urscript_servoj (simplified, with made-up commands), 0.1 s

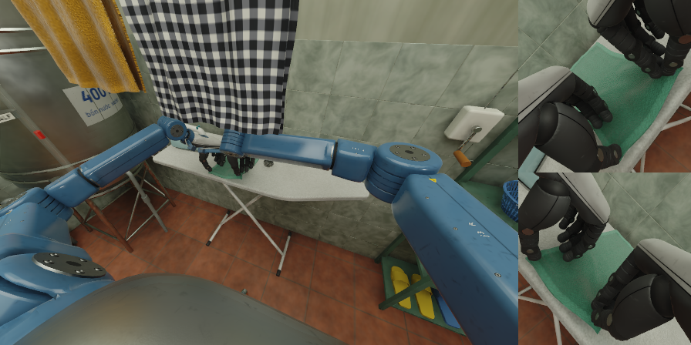R joints 86 -9 -94 83 -134 75 -101, 679 360 935, 7 4 -100, 94 34 8, 0, tips 21 49 176, 29 64 176, 5 69 178, -18 70 173, -39 73 156. L joints 20 68 -14 107 72 -65 -1, 688 494 915, 2 -1 -100, -93 38 -2, 40, tips 21 -36 176, 30 -97 178, 5 -97 178, -18 -98 173, -39 -101 155. Torso joints 338. Camera 136 37 1459, 70 28 -66, 37 -93 0
right: servoj([1.5015, -0.1532, -1.6329, 1.4470, -2.3435, 1.3066, -1.7666])
right: rq_move(255)
right: set_thumb([0.021, 0.049, 0.176])
right: set_index([0.029, 0.064, 0.176])
right: set_middle([0.005, 0.069, 0.178])
right: set_ring([-0.018, 0.070, 0.173])
right: set_little([-0.039, 0.073, 0.156])
left: servoj([0.3492, 1.1877, -0.2394, 1.8731, 1.2643, -1.1259, -0.0102])
left: rq_move(180)
left: set_thumb([0.021, -0.036, 0.176])
left: set_index([0.030, -0.097, 0.178])
left: set_middle([0.005, -0.097, 0.178])
left: set_ring([-0.018, -0.098, 0.173])
left: set_little([-0.039, -0.101, 0.155])
set_torso([0.338])

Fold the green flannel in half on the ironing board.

right: set_thumb([0.022, 0.054, 0.175])
right: set_index([0.029, 0.067, 0.176])
right: set_middle([0.005, 0.068, 0.177])
right: set_ring([-0.018, 0.071, 0.173])
right: set_little([-0.039, 0.073, 0.155])
left: servoj([0.3527, 1.1812, -0.2488, 1.8687, 1.2572, -1.1327, -0.0071])
left: set_index([0.030, -0.098, 0.179])
left: set_ring([-0.018, -0.098, 0.172])
